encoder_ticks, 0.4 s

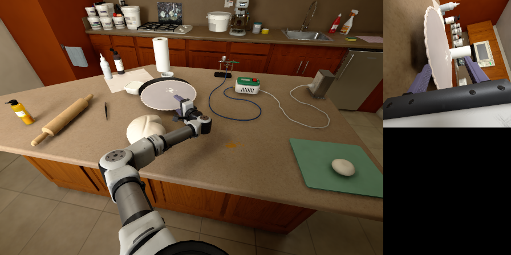R joints -41 77 98 90 8 -84 -8, 963 72 1003, 83 55 -9, 6 6 100, 70. Torso joints 680. Base. Head 0 42. Camera 253 0 1478, 74 0 -67, 0 -100 0
1580,2930,3161,3076,2144,1096,1956,70,680,0,0,2048,2048,2525

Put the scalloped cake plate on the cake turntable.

1605,2937,3156,2995,2136,1152,1948,70,681,0,0,2048,2048,2525
